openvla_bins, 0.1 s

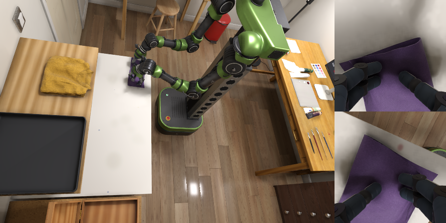R -216 -360 1478, -23 38 89, 84 -38 38, 24, tips 0 -21 145, 12 20 146, -12 21 146. L -226 -220 1414, -23 40 89, -88 -48 -1, 24, tips 0 21 145, 12 -21 146, -12 -20 147. Base. Camera 2041, 25 -39 -89

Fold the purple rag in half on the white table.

128 128 128 128 128 128 51 128 128 128 128 128 128 128 128 128 129 128 128 128 128 128 53 128 128 128 128 128 128 128 128 128 128 128 128
